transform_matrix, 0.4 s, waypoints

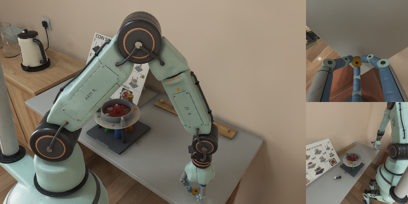R 232 -343 54, 0 0 -100, 33 -94 0, 22, tips 0 -19 146, 16 9 146, -16 9 146. Base. Camera -310 -558 847, 64 48 -59, 61 -79 1
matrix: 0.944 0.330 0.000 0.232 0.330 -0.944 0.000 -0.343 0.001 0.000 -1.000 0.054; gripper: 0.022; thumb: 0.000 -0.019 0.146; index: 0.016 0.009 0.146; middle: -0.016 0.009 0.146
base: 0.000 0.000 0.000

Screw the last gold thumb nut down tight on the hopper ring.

matrix: 0.488 0.873 -0.004 0.240 0.873 -0.488 0.002 -0.277 0.000 -0.005 -1.000 0.081; gripper: 0.006; thumb: 0.000 -0.007 0.140; index: 0.001 0.000 0.138; middle: -0.001 0.001 0.138
